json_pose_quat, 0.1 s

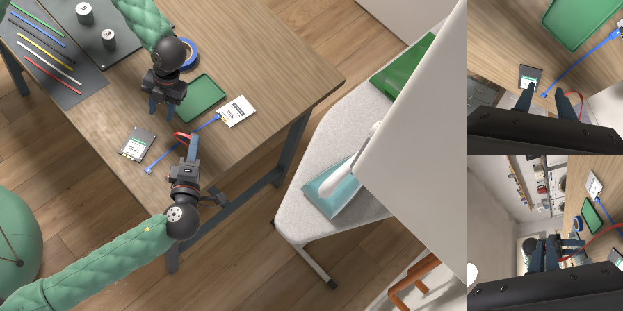R 613 590 225, -60 80 -1, 1 0 -100, 5. L 445 631 109, 10 -25 -96, 93 37 0, 41. Camera 1053 127 1438, -26 37 -89, 72 69 8
{"right": {"position": [0.613, 0.590, 0.225], "rotation": [0.668, -0.672, -0.228, 0.223], "gripper": 0.005}, "left": {"position": [0.445, 0.631, 0.109], "rotation": [0.112, 0.556, 0.820, -0.077], "gripper": 0.041}}

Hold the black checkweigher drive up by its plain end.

{"right": {"position": [0.612, 0.591, 0.225], "rotation": [0.668, -0.672, -0.229, 0.223], "gripper": 0.000}, "left": {"position": [0.435, 0.612, 0.088], "rotation": [0.108, 0.563, 0.816, -0.074], "gripper": 0.071}}
